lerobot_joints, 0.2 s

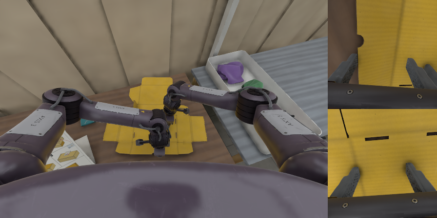R joints 60 12 -97 64 -60 -17 47, 464 -18 796, 0 10 -99, -100 0 0, 79. L joints 61 17 -108 101 -68 -39 82, 305 18 829, 12 0 -99, 99 -1 12, 84. Torso joints 843. Base. Head 0 60. Camera 117 0 1538, 50 0 -87, 0 -100 0
{"right_j1.pos": 60.2, "right_j2.pos": 12.3, "right_j3.pos": -96.8, "right_j4.pos": 64.0, "right_j5.pos": -60.2, "right_j6.pos": -16.6, "right_j7.pos": 47.4, "right_grip.pos": 72, "left_j1.pos": 61.2, "left_j2.pos": 16.8, "left_j3.pos": -107.8, "left_j4.pos": 101.2, "left_j5.pos": -68.0, "left_j6.pos": -38.9, "left_j7.pos": 81.6, "left_grip.pos": 76, "t1.pos": 843.2, "forward.pos": 0.0, "left.pos": 0.0, "turn_left.pos": 0.0, "pan.pos": 0.1, "tilt.pos": 59.9}

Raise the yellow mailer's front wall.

{"right_j1.pos": 58.7, "right_j2.pos": 12.3, "right_j3.pos": -97.7, "right_j4.pos": 63.5, "right_j5.pos": -58.4, "right_j6.pos": -16.8, "right_j7.pos": 46.7, "right_grip.pos": 73, "left_j1.pos": 62.0, "left_j2.pos": 16.9, "left_j3.pos": -109.6, "left_j4.pos": 106.5, "left_j5.pos": -70.1, "left_j6.pos": -47.0, "left_j7.pos": 88.1, "left_grip.pos": 73, "t1.pos": 841.8, "forward.pos": 0.2, "left.pos": 0.1, "turn_left.pos": 0.0, "pan.pos": 0.1, "tilt.pos": 59.9}
